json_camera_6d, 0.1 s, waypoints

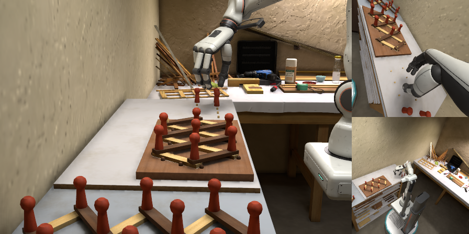R 131 -119 1426, -1 97 24, -79 14 -60, 43, tips 22 34 176, 34 99 178, 9 99 177, -14 57 94, -30 55 84. Base. Camera 363, -1 -97 -25
{"arm": {"position": [0.131, -0.119, 1.426], "rotation": [0.615, 0.201, -0.763, -0.789, 0.139, -0.599], "gripper": 0.043, "thumb": [0.022, 0.034, 0.176], "index": [0.034, 0.099, 0.178], "middle": [0.009, 0.099, 0.177], "ring": [-0.014, 0.057, 0.094], "little": [-0.030, 0.055, 0.084]}, "base": [0.000, 0.000, 0.000]}

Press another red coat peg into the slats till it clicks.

{"arm": {"position": [0.155, -0.124, 1.536], "rotation": [0.663, 0.191, -0.724, -0.749, 0.176, -0.639], "gripper": 0.043, "thumb": [0.022, 0.034, 0.176], "index": [0.033, 0.100, 0.177], "middle": [0.009, 0.098, 0.177], "ring": [-0.015, 0.057, 0.093], "little": [-0.030, 0.055, 0.084]}, "base": [0.000, 0.000, 0.000]}
